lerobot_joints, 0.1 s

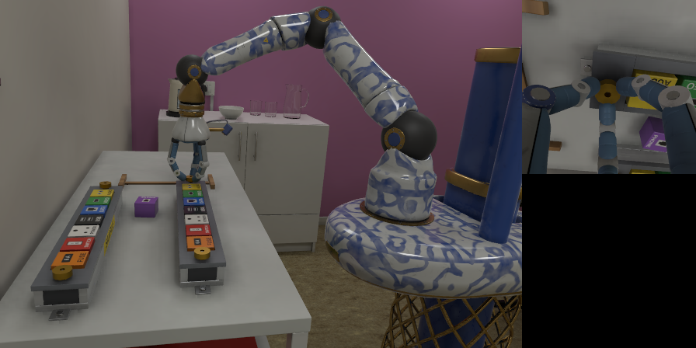R joints 67 46 57 94 138 -64 118, 491 -242 922, 0 -1 -100, 44 90 -1, 20, tips 0 -19 146, 15 8 145, -16 7 146. Torso joints 510. Base. Camera 601 730 1214, -28 -92 -28, -96 27 6
{"j1.pos": 66.9, "j2.pos": 45.6, "j3.pos": 56.8, "j4.pos": 94.0, "j5.pos": 137.7, "j6.pos": -64.0, "j7.pos": 117.8, "grip.pos": 14, "thumb_x.pos": 0.0, "thumb_y.pos": -18.7, "thumb_z.pos": 145.9, "index_x.pos": 15.0, "index_y.pos": 8.2, "index_z.pos": 145.5, "middle_x.pos": -16.4, "middle_y.pos": 7.3, "middle_z.pos": 146.3, "t1.pos": 510.2, "forward.pos": 0.0, "left.pos": 0.0, "turn_left.pos": 0.0}

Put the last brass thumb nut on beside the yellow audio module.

{"j1.pos": 63.7, "j2.pos": 42.6, "j3.pos": 51.0, "j4.pos": 94.2, "j5.pos": 142.5, "j6.pos": -61.6, "j7.pos": 144.6, "grip.pos": 4, "thumb_x.pos": 0.0, "thumb_y.pos": -8.2, "thumb_z.pos": 141.3, "index_x.pos": 5.6, "index_y.pos": 2.2, "index_z.pos": 141.0, "middle_x.pos": -5.4, "middle_y.pos": -0.4, "middle_z.pos": 140.3, "t1.pos": 509.7, "forward.pos": 0.0, "left.pos": 0.0, "turn_left.pos": 0.0}
